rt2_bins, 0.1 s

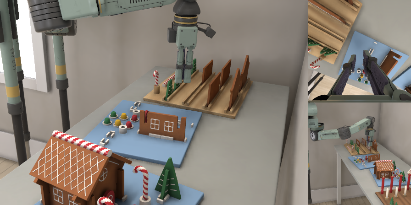R 721 -101 143, 0 0 -100, 49 -87 0, 20. Base. Camera 1005 -1017 474, -34 85 -40, 92 39 3

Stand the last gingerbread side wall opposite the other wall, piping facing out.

0 127 147 128 128 128 143 212 128 128 128
